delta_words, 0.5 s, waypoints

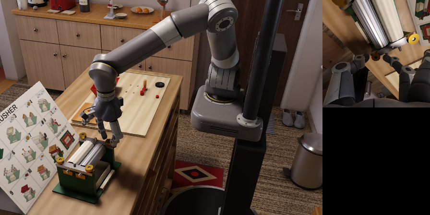R -165 728 935, 0 100 0, -64 0 77, 38, tips 0 -32 176, 30 125 157, 0 29 178, -30 122 159. Base. Camera 877, 2 53 85, 100 -4 0

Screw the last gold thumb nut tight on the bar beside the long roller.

R left 1 near 2 ccw 61 close 1t500500501i500500500m500500500r500503497 B500500500
